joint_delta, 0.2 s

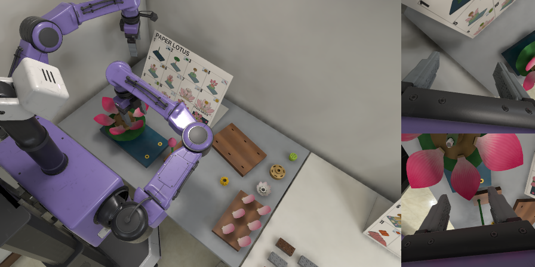R joints 99 5 96 95 -29 -136 -124, 376 54 200, -1 -18 -98, 100 -5 0, 66. L joints 137 11 12 60 12 -95 160, 620 276 258, 0 0 -100, -80 -59 0, 94. Torso joints 642. Base. Camera -4 -458 1085, 46 26 -85, 59 -80 7

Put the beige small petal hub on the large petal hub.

R570602496520582492536500 L499499500498501498501500 B500500500
